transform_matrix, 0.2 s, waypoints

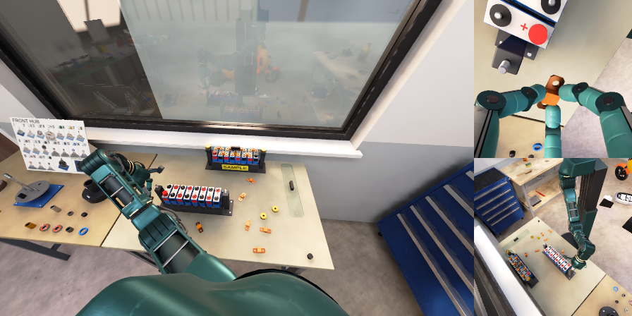R 161 537 1004, -12 -9 -99, -90 -41 15, 17, tips 0 -18 152, 14 8 153, -13 8 151. Base. Head 34 46. Camera 97 46 1571, 57 39 -72, 56 -83 0
matrix: 0.424 -0.898 -0.121 0.161 -0.905 -0.415 -0.091 0.537 0.031 0.149 -0.988 1.004; gripper: 0.017; thumb: 0.000 -0.018 0.152; index: 0.014 0.008 0.153; middle: -0.013 0.008 0.151
base: 0.000 0.000 0.000
head: 0.599 0.801

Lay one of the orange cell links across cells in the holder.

matrix: 0.424 -0.897 -0.126 0.194 -0.905 -0.416 -0.084 0.527 0.023 0.150 -0.988 1.026; gripper: 0.002; thumb: 0.000 -0.011 0.148; index: 0.004 -0.002 0.147; middle: -0.009 0.005 0.149
